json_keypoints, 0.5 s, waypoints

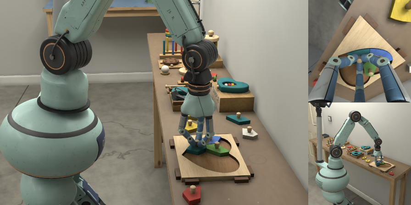R 348 -219 36, 0 0 -100, 99 16 0, 7, tips 0 -12 145, 10 6 144, -10 6 144. Base. Camera 163 -1259 613, 6 92 -40, 100 -7 -1
{"arm": {"points": [347.2, -218.3, 155.6, 334.2, -220.9, 35.5, 360.8, -216.8, 35.6], "thumb": [0.0, -12.1, 145.1], "index": [9.7, 5.6, 144.2], "middle": [-9.6, 5.7, 144.4]}, "base": [0.0, 0.0, 0.000]}

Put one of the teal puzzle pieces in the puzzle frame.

{"arm": {"points": [346.2, -218.3, 154.5, 336.7, -220.3, 34.4, 356.4, -217.2, 34.5], "thumb": [0.0, -9.6, 143.5], "index": [6.6, 3.2, 142.2], "middle": [-6.8, 3.1, 142.4]}}
